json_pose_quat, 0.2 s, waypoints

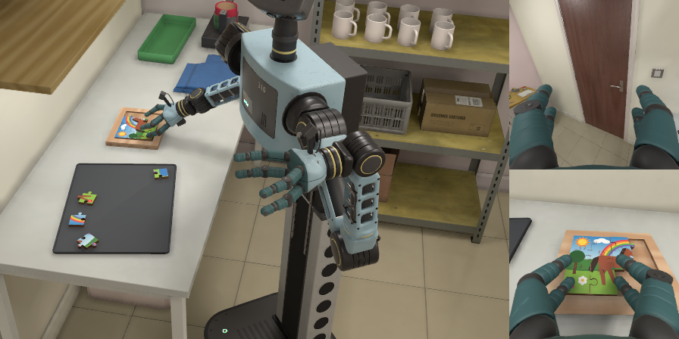R 221 -618 54, 72 -44 -53, -50 -87 5, 59, tips 19 -38 131, 19 38 131, -19 38 131, -19 -38 131. L 360 470 628, 99 -8 -7, -9 -99 -12, 112, tips 19 66 131, 19 -66 131, -19 -66 131, -19 66 131. Base. Camera 802 1316 1381, -37 -71 -60, -90 43 4
{"right": {"position": [0.221, -0.618, 0.054], "rotation": [0.146, 0.848, -0.212, 0.462], "gripper": 0.059, "thumb": [0.019, -0.038, 0.131], "index": [0.019, 0.038, 0.131], "middle": [-0.019, 0.038, 0.131], "ring": [-0.019, -0.038, 0.131]}, "left": {"position": [0.360, 0.470, 0.628], "rotation": [0.014, -0.728, 0.074, -0.681], "gripper": 0.112, "thumb": [0.019, 0.066, 0.131], "index": [0.019, -0.066, 0.131], "middle": [-0.019, -0.066, 0.131], "ring": [-0.019, 0.066, 0.131]}, "base": [0.000, 0.000, 0.000]}

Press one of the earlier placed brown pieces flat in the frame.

{"right": {"position": [0.222, -0.618, 0.047], "rotation": [0.145, 0.849, -0.212, 0.462], "gripper": 0.060}}
